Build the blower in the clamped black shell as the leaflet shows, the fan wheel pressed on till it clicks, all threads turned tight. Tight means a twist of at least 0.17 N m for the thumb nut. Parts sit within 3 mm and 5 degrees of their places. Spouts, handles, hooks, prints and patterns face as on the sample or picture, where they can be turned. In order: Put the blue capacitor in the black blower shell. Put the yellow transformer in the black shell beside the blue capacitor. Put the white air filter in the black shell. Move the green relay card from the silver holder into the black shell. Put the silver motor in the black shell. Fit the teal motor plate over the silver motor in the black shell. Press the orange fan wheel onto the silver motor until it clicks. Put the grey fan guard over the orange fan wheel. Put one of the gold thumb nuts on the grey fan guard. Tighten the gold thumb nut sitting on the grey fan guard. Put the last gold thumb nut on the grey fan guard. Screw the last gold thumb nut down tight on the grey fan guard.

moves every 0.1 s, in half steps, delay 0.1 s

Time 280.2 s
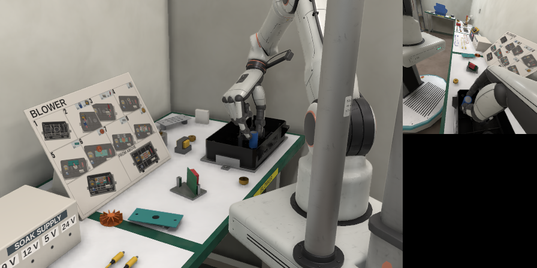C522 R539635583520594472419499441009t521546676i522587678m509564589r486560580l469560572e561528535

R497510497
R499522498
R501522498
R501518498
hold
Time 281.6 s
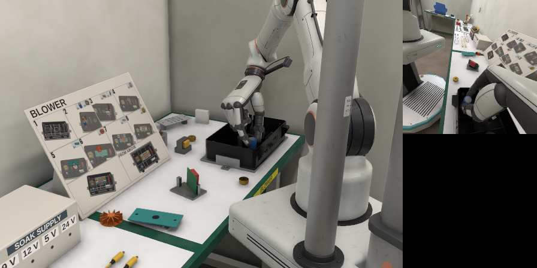C522 R538640583520594472419499441009t521546676i522587678m509564589r486560580l469560572e561530536

hold
R501502498
R501506496
R501508496
R501510498
R500510500t503518495r499501499
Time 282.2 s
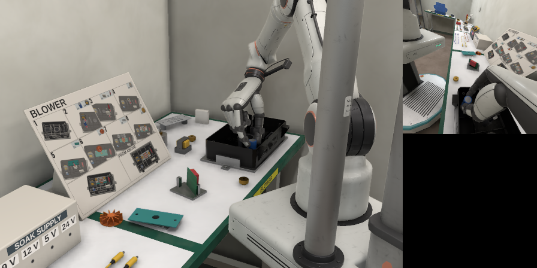C522 R538643582520594472419499441009t521546676i522587678m509564589r486560580l469560572e561531537

R501510498501500502500
R501508498
R501508498
R501510498
R501510498
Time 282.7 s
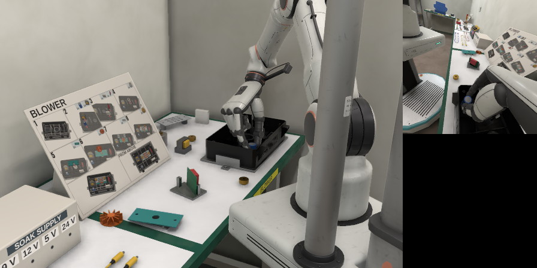C522 R538645582519594472419499441009t522546677i522587678m509564589r485561579l468560572e561532538

R501506498
R501506498
hold
R501498498
hold
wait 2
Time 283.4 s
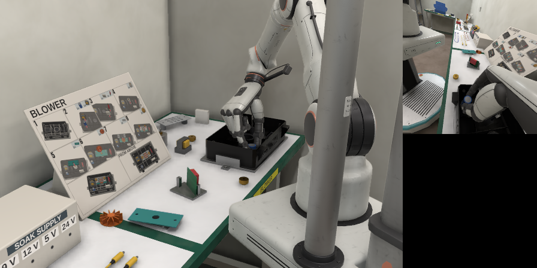C522 R538645582519594472419499441009t523545677i522586678m509564589r485561579l468560572e561532538

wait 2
R502500499t501511497i501489497
Rt500502500i500498500
Rt500499500i500501500
R501498498t500499500i500501500
R501488498t500498500i500502500
R501474498t500498500
R501460498t500493499i500507499m500498504r500498503l501498503
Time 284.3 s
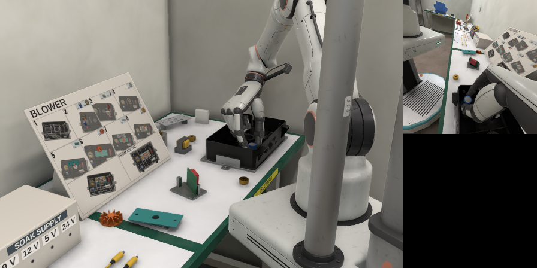C522 R538643582519594472419499441013t522542677i522590679m509564589r485561579l468560572e561531537

R497454503500504500500t499489499i499511499m500499506r500499505l500498504
R479454515503518503500t499491500m499499511r501496507l501497508
R459460528507532504500m499499510r500498509l501499505
R444470536511540505500m500499508l501500504
R433480539513546506500r500501505l501500502
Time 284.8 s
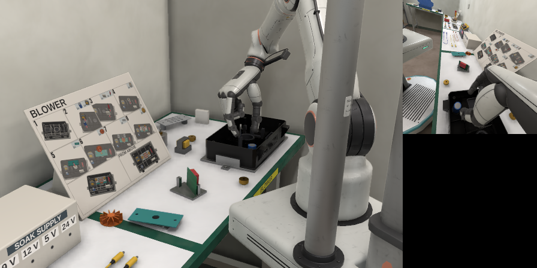C522 R528632590510596474407499463028t521532677i521601678m509561603r486557591l469557581e562526533

R427486538515548506500m500501503r500500503l500500502
R426490535517546505500r500500503l500500502
R422496532518548503500l500500502
R420500527518548503500m500500501
R416506526518548501500l501499501
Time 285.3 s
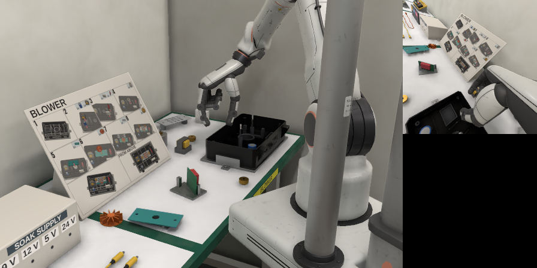C522 R508631599500599483400501502029t521532677i521601678m509562605r486557594l469557583e559520525

R414512524518546501500l501499501
R416522518519546499500
R422532513518544497500
R442540509515536498500
R463544504511526499500
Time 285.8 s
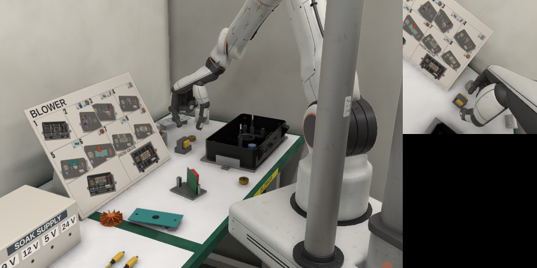C522 R487639605500600495409502542029t521532677i521601678m509562605r486557594l470556584e551517519

R484538500508514500500
R496526499506506500500
R501512498
hold
hold
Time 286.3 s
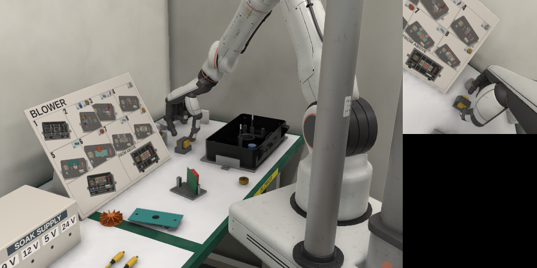C522 R485645605500600499412501548029t521532677i521601678m509562605r486557594l470556584e548518520

hold
R501518498
R499534496499502502500
R499536496
R501526498
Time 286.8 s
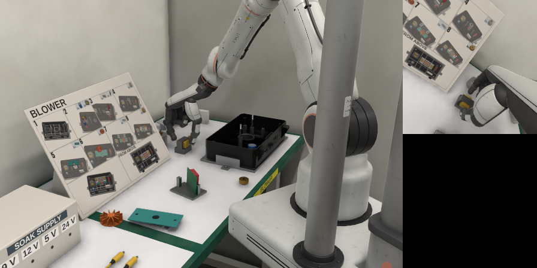C522 R485651605499600498413500549029t521532677i521601678m509562605r486557594l470556584e547520522

R502512499
R502504499
R502498499
hold
Rt500503500i500498500
Rt500505500i500496500
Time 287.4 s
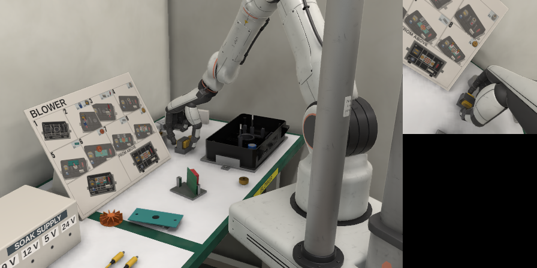C522 R485653605499600499413500549028t521532677i521601678m509562605r486557594l470556584e547521523

Rt500505500
Rt500505500i500496500
Rt500504500i500496500
Rt500504500i500496500
Rt500499500i500496500
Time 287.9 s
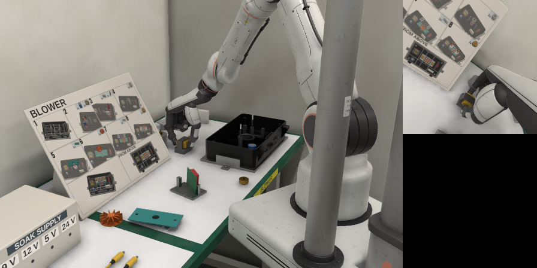C522 R485653605499600499413500549018t522539677i522595678m509562605r486557594l470556584e547521523

Ri500496500
Rt500509498i500493498m500500499r500500498l501500499
Rt501519495i502484495m500500495r500500496l501500496
R501496498t502527493i503478493r500500496
R501484498t502524493m500500495r500500496l501501496
R504466499t502524493i503477493m500500496r500500496l501501496
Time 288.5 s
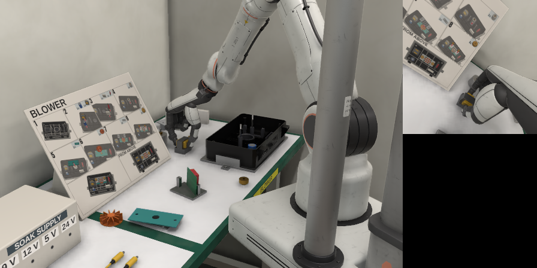C522 R485652605499600498413500549015t521541676i522592677m509562600r486557590l470556580e547520522

R518444495m500500496r500500496
R536426489i504477493m500500496r500501496l500501497
R564418478500498500500m500500496r500501496l500501497
R592422468m500500496r500501496l500501497
R607442457498498499500m500500496r500501496l500501497
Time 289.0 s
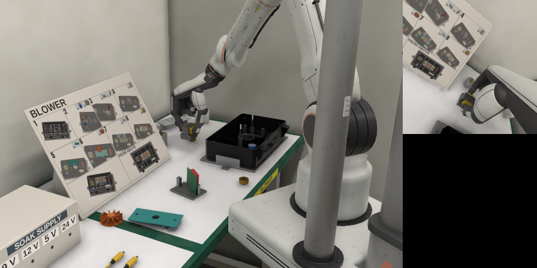C522 R495636602499600500413499548015t521542676i522593678m509562594r486558584l470558575e556510510

R612464450498498499500
R599506451m500501497r499502498l500501499
R581542456496498499500
R552556471
R522550488497498497500m500501499r500502499
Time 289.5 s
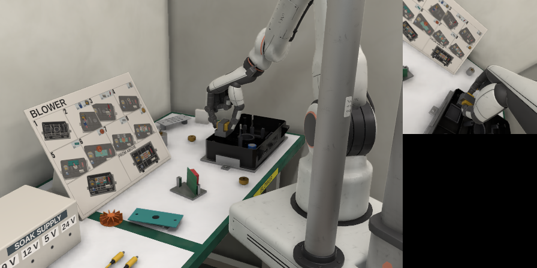C522 R520636590498600500412498548015t521541676i522592678m510563589r486559580l469559573e565506502

R505542495
R501528498
R501512498
hold
hold
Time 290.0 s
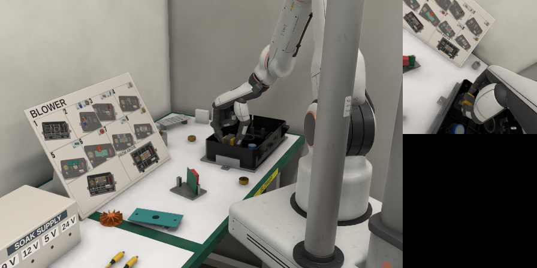C522 R522644589499600498412500547016t521541676i522592678m509564589r486561580l469559573e564508507

R501498498
R502502499
R502506499499502498500
R502508499
R501508498
R501508496
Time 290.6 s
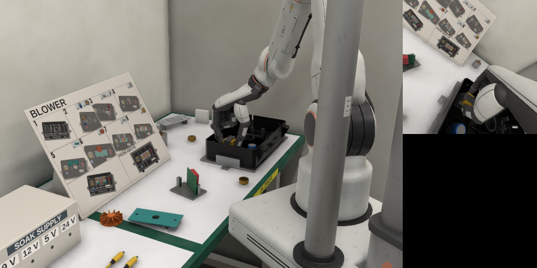C522 R522646589500600498412501548016t521541676i522593678m509564589r486561580l469559573e564508508

R501508496
R501510496
R502508499
R502508499
R502508499
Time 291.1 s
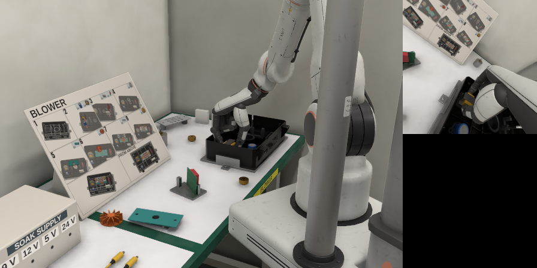C522 R522649589500600498412501548016t521542676i522593678m509564589r486561580l469559573e564509510

hold
R501498498500500500500
hold
R501498498
hold
